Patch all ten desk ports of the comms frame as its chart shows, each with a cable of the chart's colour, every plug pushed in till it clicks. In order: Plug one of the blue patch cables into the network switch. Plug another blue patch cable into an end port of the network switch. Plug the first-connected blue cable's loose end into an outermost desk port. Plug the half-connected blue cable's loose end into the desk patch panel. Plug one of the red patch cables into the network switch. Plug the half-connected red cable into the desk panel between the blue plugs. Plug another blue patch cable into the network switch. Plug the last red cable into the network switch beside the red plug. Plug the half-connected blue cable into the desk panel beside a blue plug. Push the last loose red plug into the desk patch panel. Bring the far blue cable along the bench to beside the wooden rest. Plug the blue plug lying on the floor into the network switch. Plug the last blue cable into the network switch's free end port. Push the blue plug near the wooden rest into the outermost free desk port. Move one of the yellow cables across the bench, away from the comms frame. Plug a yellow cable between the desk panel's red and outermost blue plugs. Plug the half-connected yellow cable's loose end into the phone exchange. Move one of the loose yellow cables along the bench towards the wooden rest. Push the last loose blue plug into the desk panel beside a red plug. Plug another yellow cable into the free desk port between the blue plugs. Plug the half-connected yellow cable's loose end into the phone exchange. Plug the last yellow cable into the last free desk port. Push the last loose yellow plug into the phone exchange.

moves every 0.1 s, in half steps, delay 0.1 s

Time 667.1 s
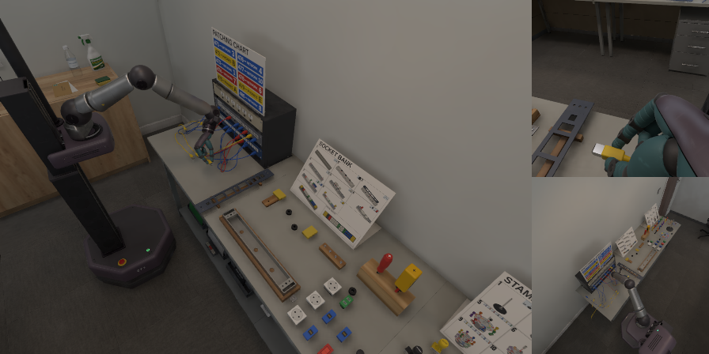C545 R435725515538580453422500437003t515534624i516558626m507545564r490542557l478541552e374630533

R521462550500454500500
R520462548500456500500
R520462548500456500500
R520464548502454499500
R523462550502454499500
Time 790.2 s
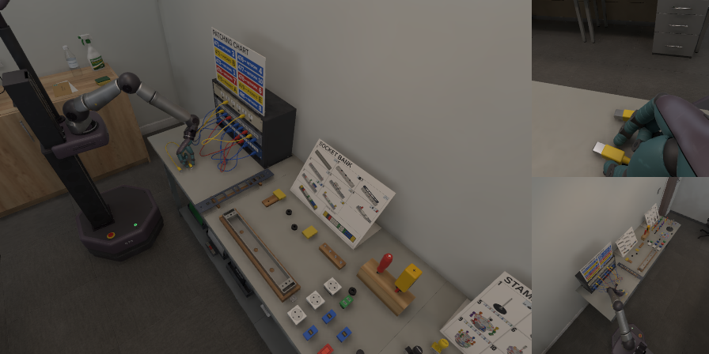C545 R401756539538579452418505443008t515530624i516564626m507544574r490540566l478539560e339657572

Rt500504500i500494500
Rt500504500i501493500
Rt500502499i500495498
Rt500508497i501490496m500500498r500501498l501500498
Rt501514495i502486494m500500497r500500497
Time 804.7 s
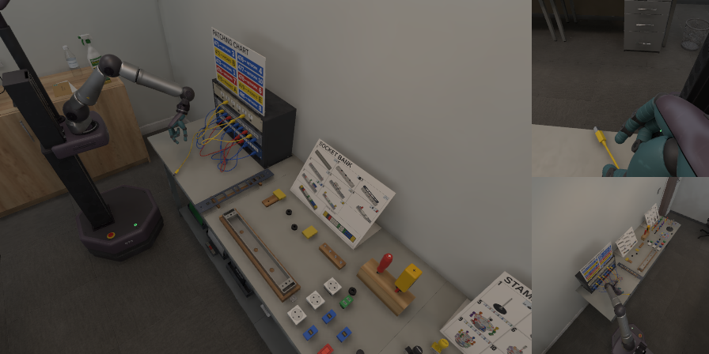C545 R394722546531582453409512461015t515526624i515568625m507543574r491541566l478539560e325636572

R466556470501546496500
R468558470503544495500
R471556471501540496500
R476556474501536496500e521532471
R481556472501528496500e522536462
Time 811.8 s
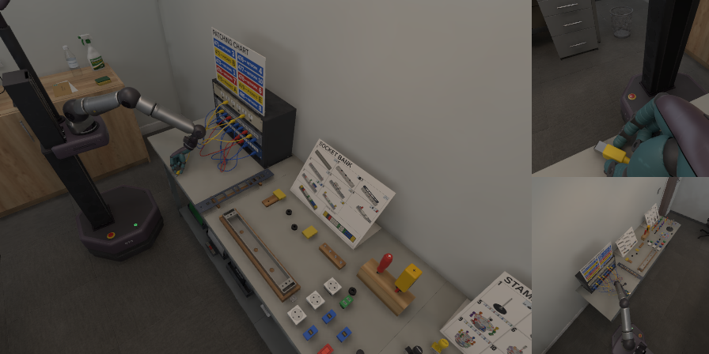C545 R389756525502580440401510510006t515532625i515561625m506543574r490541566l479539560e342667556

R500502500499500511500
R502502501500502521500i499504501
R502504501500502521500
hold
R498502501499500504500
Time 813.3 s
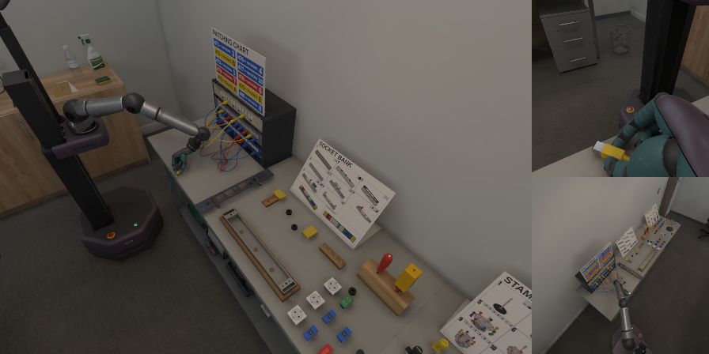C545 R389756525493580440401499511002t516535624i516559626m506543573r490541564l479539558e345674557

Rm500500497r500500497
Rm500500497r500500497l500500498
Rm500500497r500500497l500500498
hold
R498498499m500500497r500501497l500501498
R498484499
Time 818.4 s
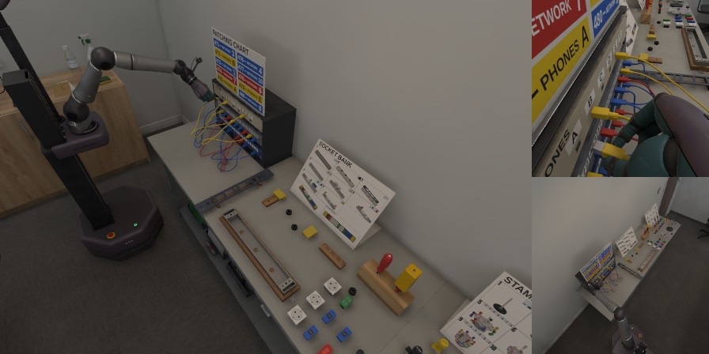C545 R432697611551581529550500413002t516535625i516560626m507545564r490542557l478541552e318629574

hold
hold
hold
hold
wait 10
R498498501489492499500
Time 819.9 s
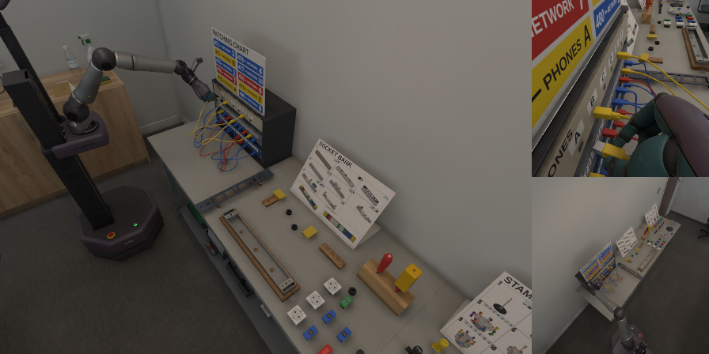C545 R432697611551581529550500413002t516535625i516560626m507545564r490542558l478541552e319629574

R499498504483484499500
R505498509483484499500
R512498511
R514498513
R514498511
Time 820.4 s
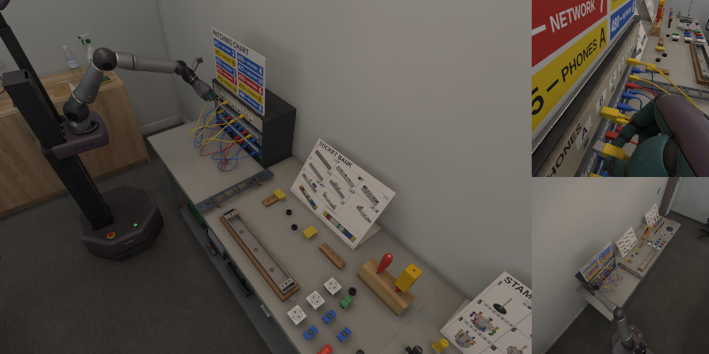C545 R434697613549583526556493418002t516535625i516560626m507545564r490542558l478541552e319630575

R510498507
R508498506
R503498503
R501496502
hold
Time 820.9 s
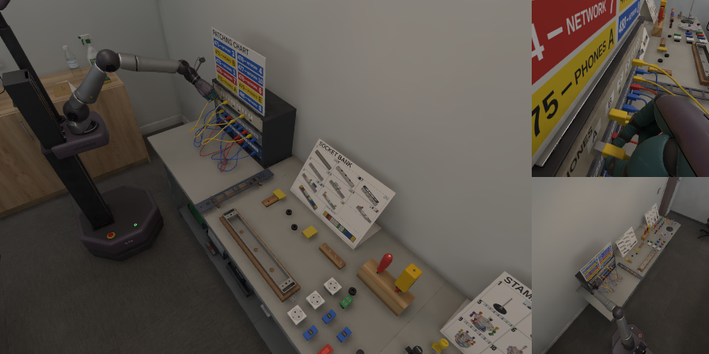C545 R436697614549583526556493418002t516535625i516560626m507545564r490542558l478541552e321632576

hold
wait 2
Rt502510497i501491497m500499501
Rt502514495i502486495l501500500
Rt503516495i503485495m500500499r500501499l501500499
R500498500
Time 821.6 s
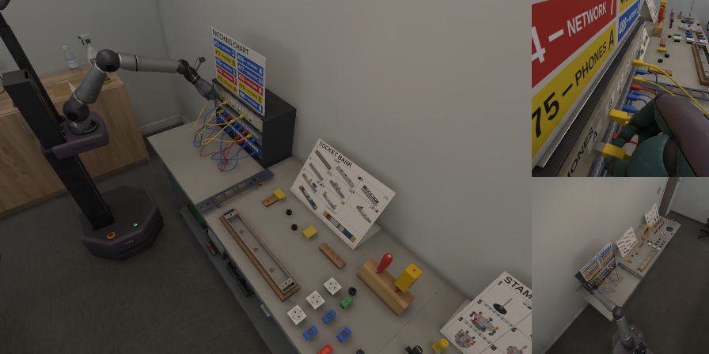C545 R436696614549583526556493418001t516536624i516560626m507544565r490542558l478541552e321632576

R501498504
R504498507t502516494i502483494r500500499
R507498510t503519492i503479492
R510500512t504522491i504476490
R510500514t505525489i505473488
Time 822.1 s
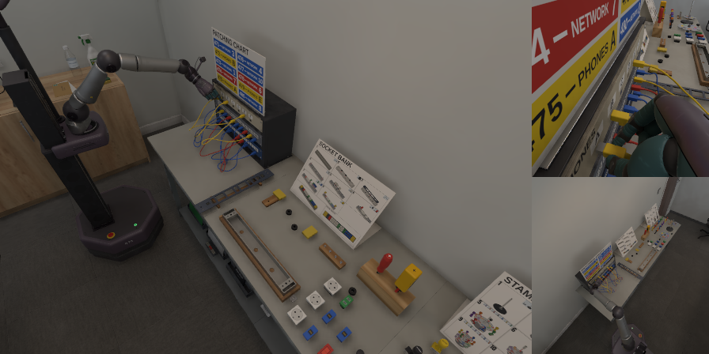C545 R437696615549583526556492418000t515537624i517560626m507545563r490543556l478541551e322633577

R508500514t505527488i505470486
R508500514t507530486i507468484
R511500518
R512500519
R512500521
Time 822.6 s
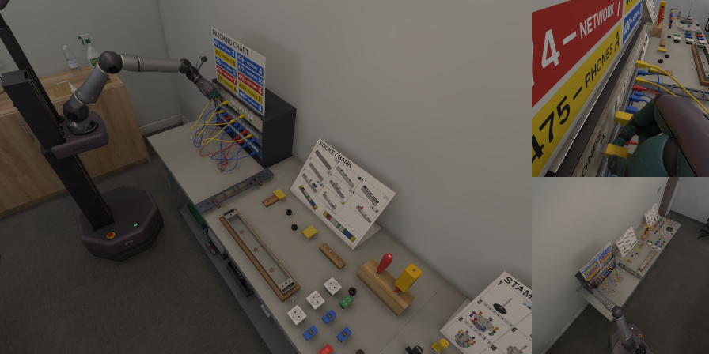C545 R438696616549583525556492417000t513538624i515560626m507545563r490543556l478541551e324635578

Rt505529486
hold
hold
R504500515
hold
R504500513t506522491i505474489
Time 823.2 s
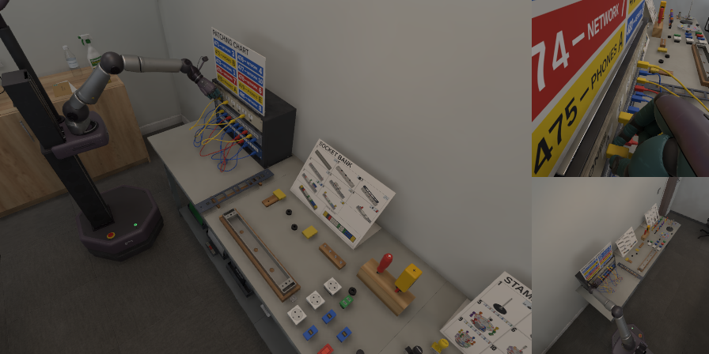C545 R439696617549583525555492417000t511539623i515561626m507545563r490543556l478541551e325636579

R502500506500498500500t502508498i501491498
R500500500500500500500t500499500i500501500
R499502498t501497500i500502500
R496498495t501495500i500504499
R485480490t503481500i500514498m500500502r500499502l500499502
R472460481t503483501i500515499m500499507r500498506l500498505
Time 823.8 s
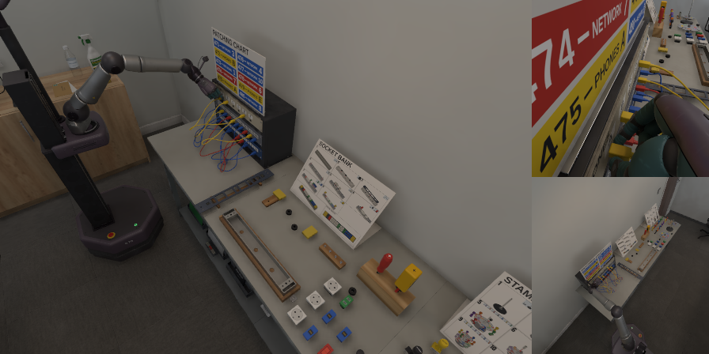C545 R439697617549584525555492417004t511536623i515565626m507545563r490543556l478541551e325636579

R461446466503498503500i500508500m499500507r500498506l500499504
R460450447506494507500i500500501m499500506r500500502
R471466423515488514500t501499500m500500505r500500502l500500502
R488486403520484519500i500498500r500500502
R502500393524480524500
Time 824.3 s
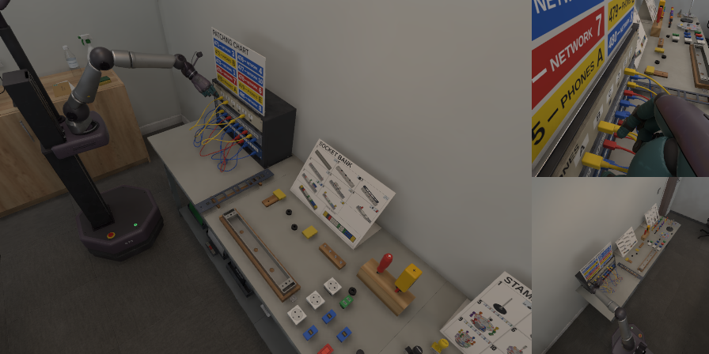C545 R433688609545584529558497419026t514519624i515576626m506544572r490541562l478540556e317628571

R508504391524480526500r500500502l501500502
R507504396522480527500r500500502
R507504402520482525500
R505506411517482524500l500500501
R506510421517484522500
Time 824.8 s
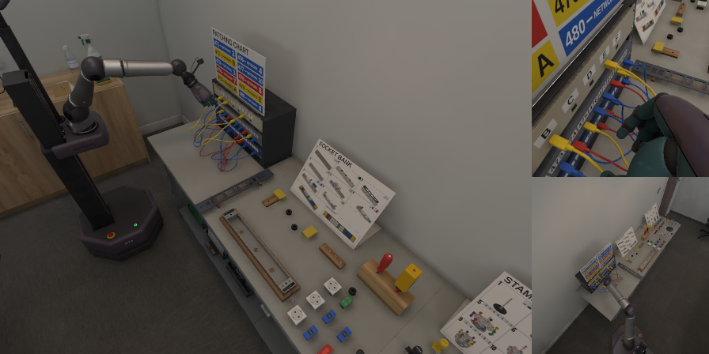C545 R433689587524584548567522429026t515519624i515575626m507544574r490541565l479540559e317631550

R503512432514486519500
R502514443511490516500
R502514456508492512500
R501514466505494509500
R498510480502496506500
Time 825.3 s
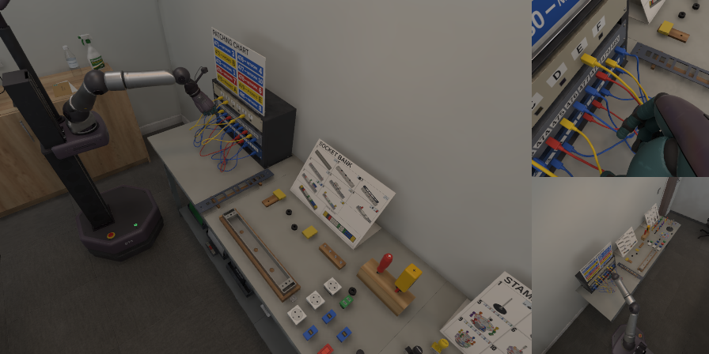C545 R434692573507581558569538438026t515519624i515575626m507544574r490541566l478539559e322641539

hold
hold
hold
hold
hold
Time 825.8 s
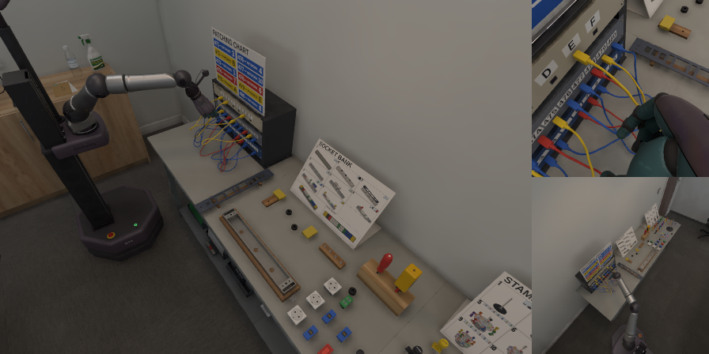C545 R434693571504581559569540440026t515519624i515575626m507544574r490541566l478539559e323643538

hold
hold
hold
hold
hold
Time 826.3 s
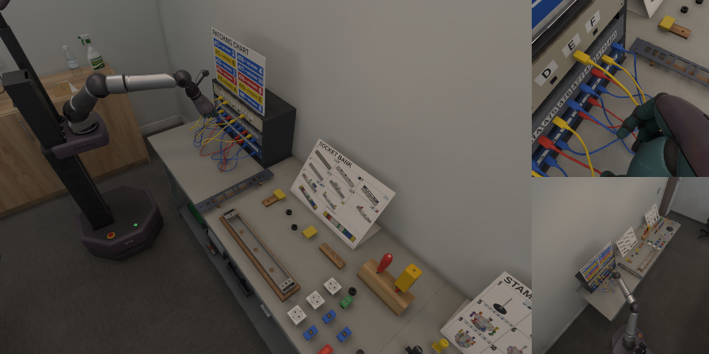C545 R434693571504581559569540440026t515519624i515575626m507544574r490541566l478539559e323643538

done
